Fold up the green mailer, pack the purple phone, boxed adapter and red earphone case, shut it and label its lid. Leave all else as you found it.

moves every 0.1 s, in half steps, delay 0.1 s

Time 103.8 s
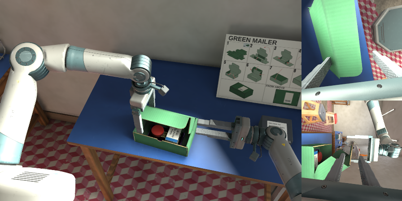C550 R527720402403498522504400509040e593710302 L480727418500600500464500407120e396644415

R550540580489512432519
R566552612486516404500
R561556619484518399500 L496498495496500500500
R530548617482512413500 L491496487481500507500
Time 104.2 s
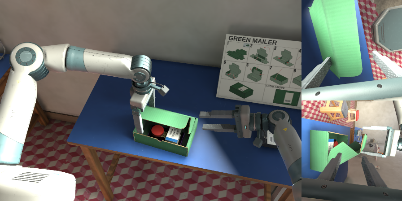C550 R535728417412539527464408516059e591697313 L480727418500600500464500407120e396644415

R492540611480508432500 L487496478464500513500
R449536605479502448500 L484498472453500518500
R419534602477500458500e420444646 L485500474451500518492e541558516
R401532598477498462500e404450650 L489504483462500514500
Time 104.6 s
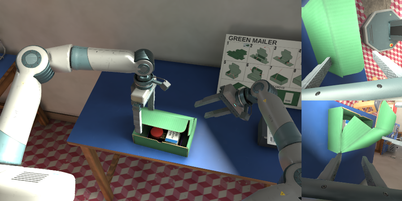C550 R531735435431569522436428527059e582687334 L478726415492597479465477409115e399651417

R395530594478498464500e389454650 L495504494478500509469
R394538583479500466500e382466640 L503506510
R398550570481500469500 L508508521498500501485
R403572548487500478500 L508510525
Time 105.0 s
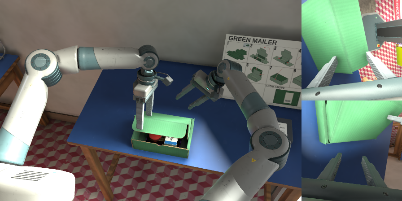C550 R514741449445583512424445535059e564680357 L479727416488594469466467412070e403655418

R409590524 L507508523504500498500
R420594499 L504510513515500495500
R434582483 L502512504530500488500
R455550482 L501516502543500483500
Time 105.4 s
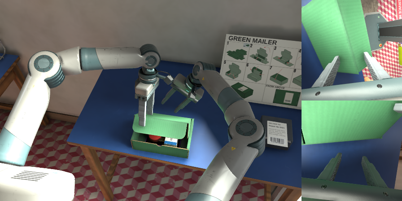C550 R501756452450586509421451536059e557685364 L480729419490596475466474410070e403655418

R478524486 L501520506548500481500e460454491
L504524513541500484500e473464491
L507526519531500487500
L509526522
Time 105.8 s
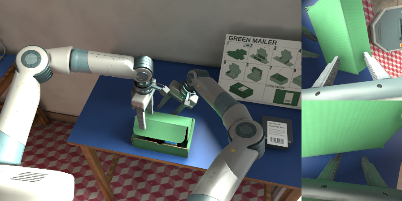C550 R498759450450586509421450536059e558686364 L480733420499600499465499407070e397648416

L508524525
L507522523500500500500
L506520522
L506520517498500501500
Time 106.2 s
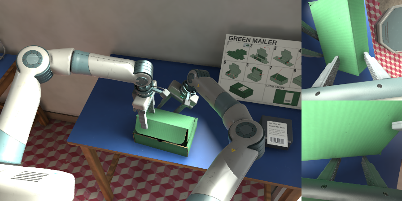C550 R499759451450586510421450536059e558686364 L482737424500600501465501406071e398650417

L504520513
L504524507507502496500
L501526502516502492500
L499528498524500490500e491484495
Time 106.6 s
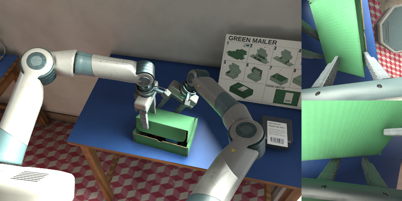C550 R499759451450586510421450536059e558686364 L482740426500600502464502407071e399652417

L497526495528500489500
L496528493530500488500
L496528491530500488500
L495520494521500492500
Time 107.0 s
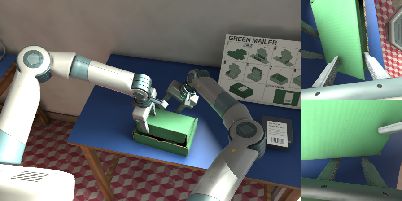C550 R499759451450586510421450536059e558686364 L482745425507598519465521409071e398648416

L496512495
L496504497504500498500
hold
hold
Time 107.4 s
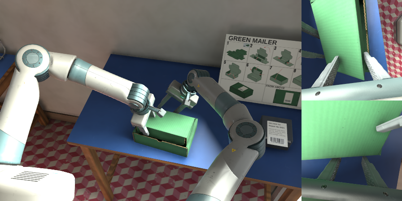C550 R499759450450586510421450536059e558686364 L482746424510596524466526410071e398647416

hold
L494496483502498499508
L490492467506496499517
L489488454512494497500
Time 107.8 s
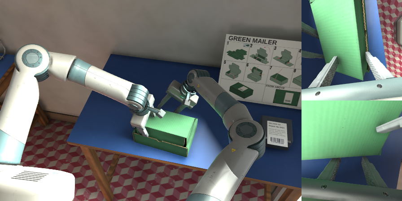C550 R499759451450586510421450536059e558686364 L481746423510596525466527410088e398647415

L487490451e514472482
L487504455496496502500
R499494498 L488518466479498508500
R510482506500496500500 L490532476468498511500
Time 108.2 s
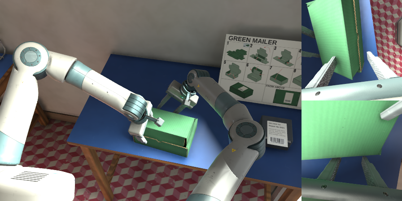C550 R498759450450586510421450536059e558686364 L480745416510595528469530410088e399642413

R522462514500494500500 L492536484463500511500
R543428510500494500500 L495532489473500509500
R559400498502494499500 L495524494482500504500
R574390477505488496500 L496518495
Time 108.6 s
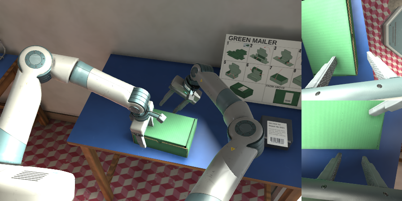C550 R504750452450586508420450533059e557683363 L479751414504599511468512406088e399650417

R580400459507478492495 L497506495495500503500
R588424434514458482500 L497456495e495482494
R595448413519440475494 L497408495e485456483
R601464397525426470500e556462432 L499404498e485454483
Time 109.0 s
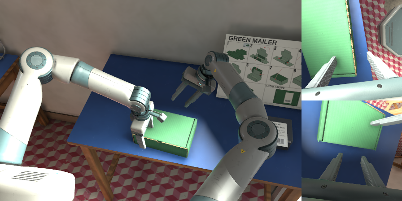C550 R517737445454588506413454519049e562676358 L479749413503600509468509406088e399651417

R602470390527420469495 L498438496
R605472391526418467500 L496476497
R605474393526418467496 L497494499
R605472395526418467500
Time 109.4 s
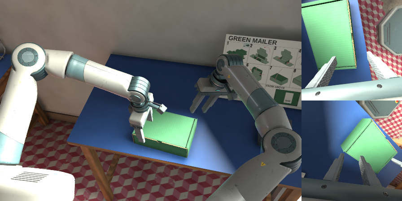C550 R536732426471596503410473466040e575669341 L479739413503600509468509406088e397644415

R598472401524422468500
R569480426515444477500
R536488460507468488500
hold
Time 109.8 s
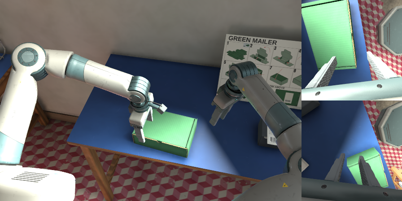C550 R549728413483598506425491434040e583668327 L479739412502600509468509406088e397644415

hold
R497498499
hold
hold
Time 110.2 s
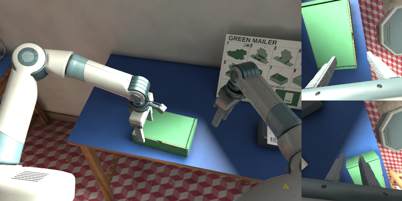C550 R550728413483598505426491433040e583668327 L479739413502600508468509406088e397645415

hold
hold
R499498498
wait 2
R496496497 B497501500
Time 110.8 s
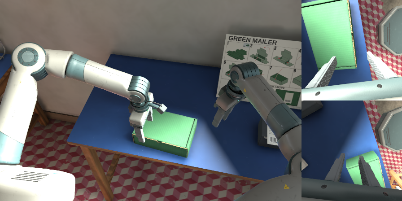C550 R550728412483598505426491433040e583668327 L479739413502600508468509406088e397645415

B490505500
B484508500
B486507500
R494494496502500499500
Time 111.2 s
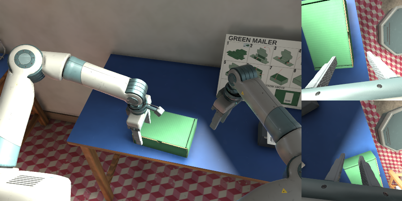C550 R546728408483598505426491433040e580668323 L474739409503600509468509406088e393644411

hold
hold
hold
hold
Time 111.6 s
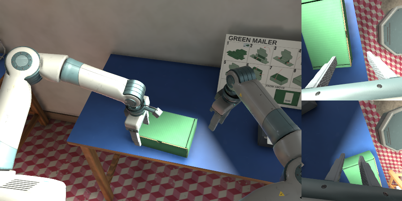C550 R547729409483598505426491433040e580668323 L476740410502600508468508406088e393645411

hold
hold
hold
L500500500
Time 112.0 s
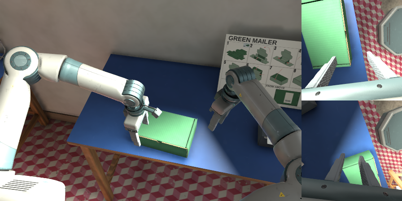C550 R546728408483598506426491433040e580668322 L475739409503600509468509406088e393645411

hold
hold
hold
R539502485516490488500 L472496538498500501478
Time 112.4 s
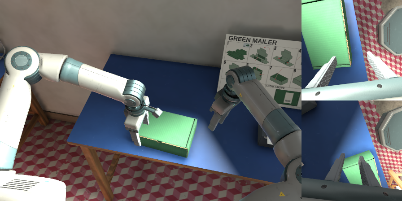C550 R546728408483598506426491433040e580668322 L475739409502600509468509406088e393644411

R582506473530482474503 L447492577496502502460
R618508460542474464500 L425490610494502501460e422532527
R626504456547472459500 L419488616492502502460e423532524
R626504456549472458500 L417488621492502502500e430532521
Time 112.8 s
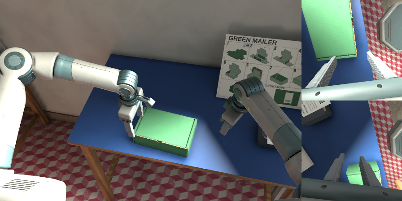C550 R559730405495598521433512427043e584670312 L467738421502600506467506406086e386647413

R626502458549472458500 L417490621495502503460e440532518
R626504458547470459500 L417490621495502503460e450532516
R626502456547470459503 L422490614495502503460
R623500455547470459500 L442492582496502502485
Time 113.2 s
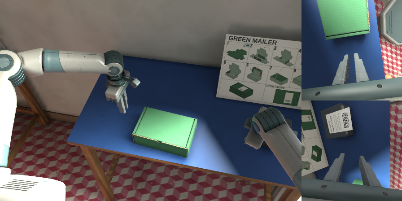C550 R580731398511587547453547425043e591678286 L454737441501600501465501406003e374652416

R619500457548472461500
R608514465544476463500 L486498513
R591532476536480469500
R562564494523486480500
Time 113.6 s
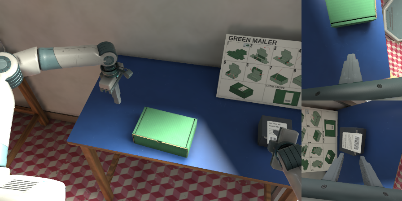C550 R600732392519569570477573435046e591688261 L449736448500600500465500406000e370655417

R537584511513492489500
R514572515
hold
hold
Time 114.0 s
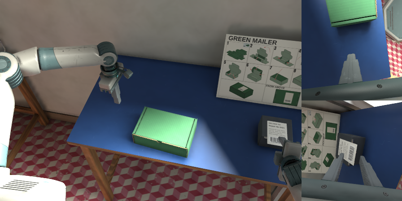C550 R607745393520562576485579440046e590692257 L448736449500600500465500406000e370655417

hold
hold
R497498499
hold
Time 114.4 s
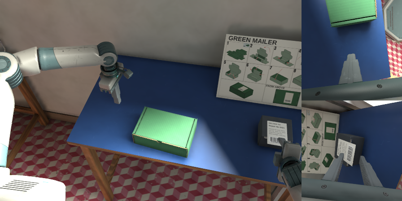C550 R607745393520562576485579440046e590692257 L449736449500600500465500406000e370655417

hold
R496498502 L498498501
hold
hold
hold
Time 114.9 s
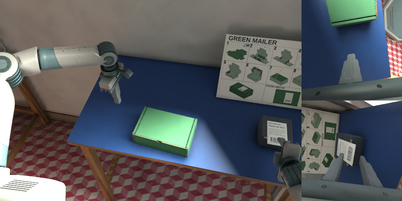C550 R606746393520562576485579440046e591692257 L449736449500600500465500406000e370655417

hold
R501514520500504500500
R505530542500508500500
R507532559e510494575 L497500499e505504502
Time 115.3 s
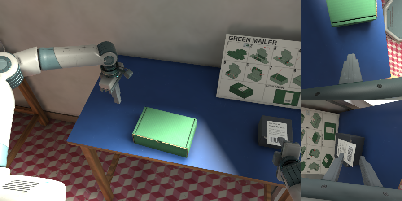C550 R607747396521562576484579441046e591692261 L449736449500600500465500406000e370655417

R509520560500504500497e508492572 Le507502501
R507494537e504490545
R502480513500500500484
R498474496
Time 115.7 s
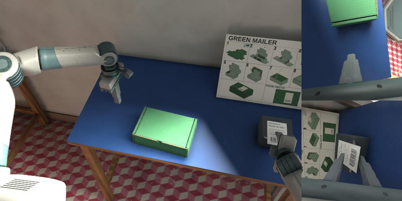C550 R608749404522562576482579441028e592691269 L449736449500600500465500406000e370655417

R496478493500500500485
hold
R496494495
hold
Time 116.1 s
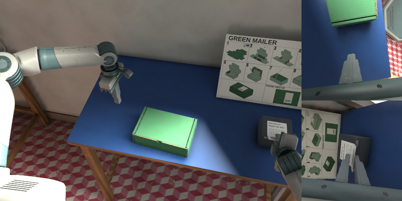C550 R608747403522562575482579441013e592690268 L449736449500600500465500406000e370655417

hold
hold
R497498499502500499487
hold
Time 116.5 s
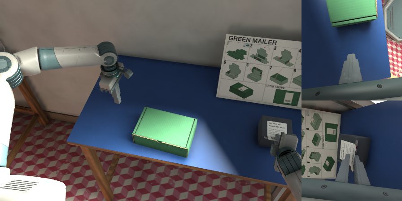C550 R608747403522562576482579441001e592690267 L449736449500600500465500406000e370655417

hold
hold
R497494499
R499478503
R502458508497500499500
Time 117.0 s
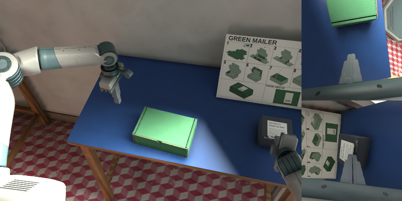C550 R608747403522561576482579441000e592690267 L449736449500600500465500406000e370655417

R504434518494500501500
R507416528487500502500
R507402532480502505500
R499398534477500507500e499446574
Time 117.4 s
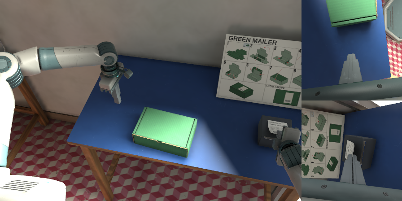C550 R609737406522565573482576438000e592687273 L449736449500600500465500406000e370655417

R457420530481502507500
R408452525
R370478521494502501500
R359488520497502499500
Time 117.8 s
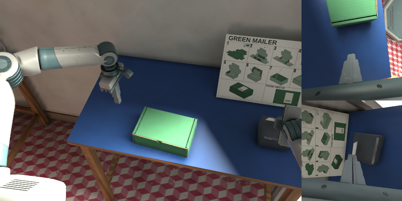C550 R602726411520572566479569431000e592680282 L449736449500600500465500406000e370655417

R354490520498502501500e493478559
R354494520498502501500e491474567
R352492521498502501500e487472578
R354494520496502502500e482470587
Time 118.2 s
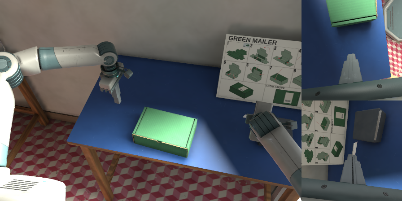C550 R578724414521573565478568430000e590676291 L449736449500600500465500406000e370654417

R354492520496502502500e477468594
R354492520496502502500e472468601
R353492519498502501500e465468606
R351492519498502501500e459468612
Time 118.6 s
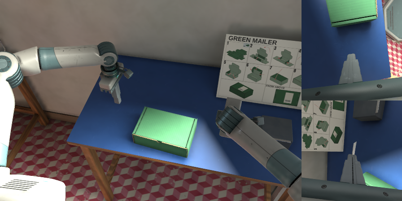C550 R555724418521574563476567429000e586671306 L449736449500600500465500406000e370654417

R351494519498502501500e447466619
R352494521496502502500e441466620
R354494520e430464621
R354492520496502502500
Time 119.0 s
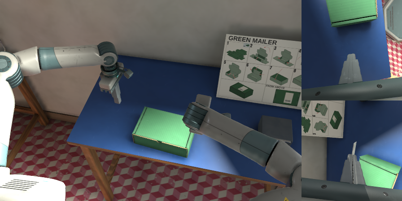C550 R531723421522575562475566429000e577665325 L449736449500600500465500406000e370654417

R353492519498502501500
R362492519498502501500
R399496512
hold
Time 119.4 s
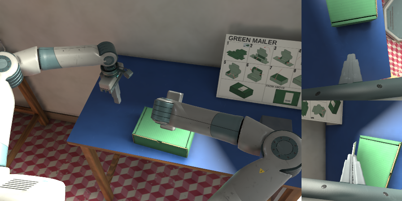C550 R508722425522576561474565428000e564661343 L448736449500600500465500406000e370654417

hold
hold
R499498498
hold
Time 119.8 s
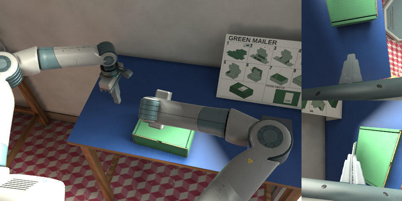C550 R503722425522576560473564428000e563660345 L449736449500600500465500406000e370654417

R497510499
R498532496
R500544496500498500500
R500542496
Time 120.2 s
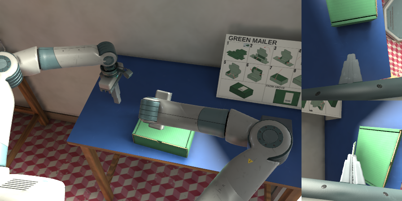C550 R503725425522576560474564428000e563663346 L448736449500600500465500406000e370654417

R497536488e501520506 L522498491496500497500
R491536473e500514504 L565498477492500493500
R486540462e499518507 L606500466487500486500
R485550456 L629500459483502484500
